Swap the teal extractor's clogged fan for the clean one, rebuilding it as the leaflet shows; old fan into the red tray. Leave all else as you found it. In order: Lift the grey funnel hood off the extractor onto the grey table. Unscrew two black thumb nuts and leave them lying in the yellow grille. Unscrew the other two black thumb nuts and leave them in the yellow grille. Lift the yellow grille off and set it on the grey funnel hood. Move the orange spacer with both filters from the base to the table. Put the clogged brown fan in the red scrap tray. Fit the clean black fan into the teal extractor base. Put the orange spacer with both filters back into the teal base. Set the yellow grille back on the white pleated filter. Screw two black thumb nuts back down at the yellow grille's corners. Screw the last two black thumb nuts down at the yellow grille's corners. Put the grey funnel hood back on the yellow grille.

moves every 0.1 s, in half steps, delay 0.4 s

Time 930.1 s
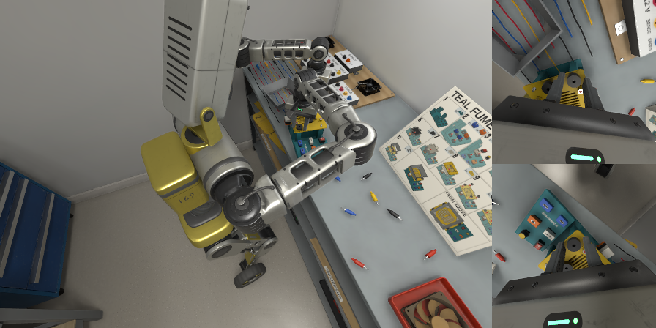C556 R534674406500600500407500537030e552613336 L551674446500600500593500463033e480623458

R500500500500390500500e500504500 L500500500500390500500e502496501
R500500500500390500500 L500500500500392500500
R500500500500406500470 L500498500500406500469
R500500500500484500500 L500500500500482500500
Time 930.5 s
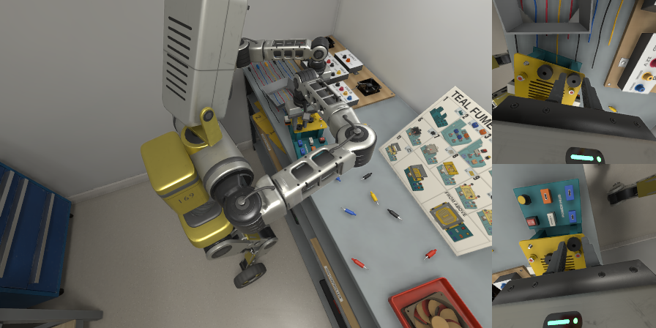C556 R534674406500600500409500459030e552616336 L551674446500600500591500541031e480624458

R502500501500566500500e498488501 L500500500500566500500
R502500501500602500500 L500500500499604502500e498498499
R500500500500610500500 L500500500499610502500
R501500498500610500500 L500500500500610500500
